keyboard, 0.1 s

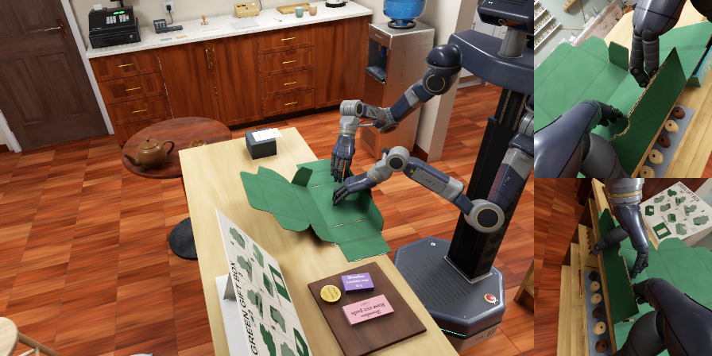R 241 878 1194, -1 100 -3, -35 -4 -93, 96, tips 15 -12 123, 21 96 126, 4 107 125, -12 107 122, -27 104 103. L 241 901 1047, -6 100 1, 97 6 -22, 96, tips 16 9 123, 21 -106 124, 4 -106 125, -13 -107 122, -28 -104 102. Base. Camera 914, -4 60 80, 100 7 0

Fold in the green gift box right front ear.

R> a7 r2 w9 i2 e1 l1 L> x11
